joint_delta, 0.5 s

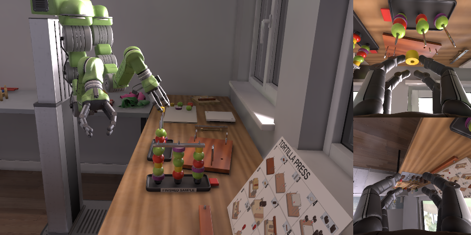R joints 63 -22 48 110 139 114 56, 273 -610 247, 26 -64 -72, 93 38 0, 44, tips 18 -30 147, 18 30 147, -18 30 146, -18 -30 147. L joints -60 27 25 75 99 137 84, 465 -232 235, 53 0 -85, 0 100 1, 25, tips 19 20 147, 18 -21 147, -18 -11 144, -18 12 144. Torso joints 734. Base. Camera 537 -1549 585, -1 96 -29, 100 2 2

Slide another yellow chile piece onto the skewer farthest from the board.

R500499501501500501500501t500500500i500500500m500500500r500500500 L478584443432542443576485t500494498i500509498m500500500r500500500
